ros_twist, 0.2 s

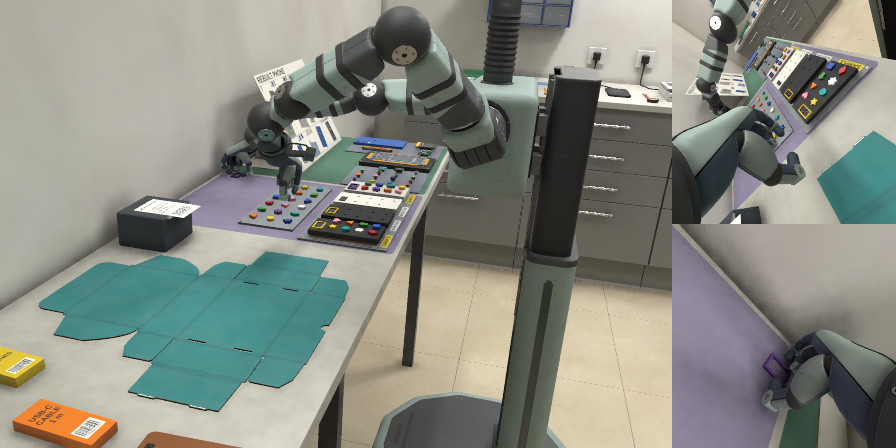R 742 -189 -9, 1 0 -100, 100 -9 1, 19, tips 13 17 90, 14 61 91, 5 37 63, -9 34 56. L 421 270 116, 0 0 -100, 0 100 0, 17, tips 14 -19 91, 14 -60 92, 6 -37 62, -9 -34 56. Base. Camera -1 1478 557, 24 -90 -36, -96 -27 4

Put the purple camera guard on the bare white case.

right_twist: {linear: {x: -0.002, y: 0.002, z: -0.001}, angular: {x: 0.00, y: 0.00, z: 0.00}}
right_gripper: {position: 0.018}
right_thumb: {thumb_x: 0.005, thumb_y: 0.015, thumb_z: -0.001}
right_index: {index_x: 0.004, index_y: -0.015, index_z: -0.002}
right_middle: {middle_x: 0.000, middle_y: 0.000, middle_z: 0.000}
right_ring: {ring_x: 0.000, ring_y: 0.000, ring_z: 0.000}
left_twist: {linear: {x: 0.000, y: 0.000, z: 0.000}, angular: {x: 0.00, y: 0.00, z: 0.00}}
left_gripper: {position: 0.017}
left_thumb: {thumb_x: 0.000, thumb_y: 0.000, thumb_z: 0.000}
left_index: {index_x: 0.000, index_y: 0.000, index_z: 0.000}
left_middle: {middle_x: 0.000, middle_y: 0.000, middle_z: 0.000}
left_ring: {ring_x: 0.000, ring_y: 0.000, ring_z: 0.000}
cmd_vel: {linear: {x: 0.000, y: 0.000}, angular: {z: 0.00}}
